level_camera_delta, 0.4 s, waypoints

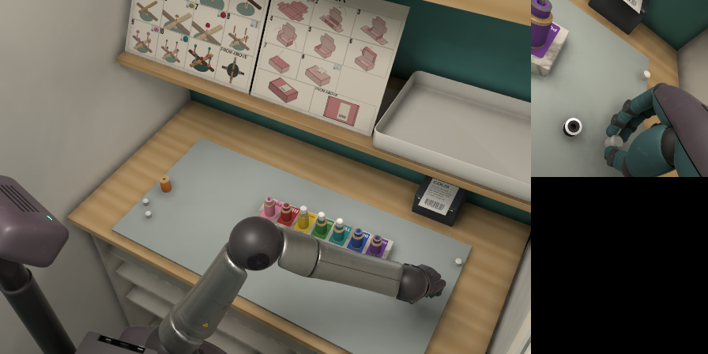R 311 1229 759, 0 100 0, 64 0 76, 10, tips 15 33 124, 24 57 125, 6 59 125, -10 40 61, -21 40 55. Base. Camera 1277, -3 72 69, 100 4 0

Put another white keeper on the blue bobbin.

R433447570500491500490t501512496i499495498m500494497r500501496l500501497 B500500500
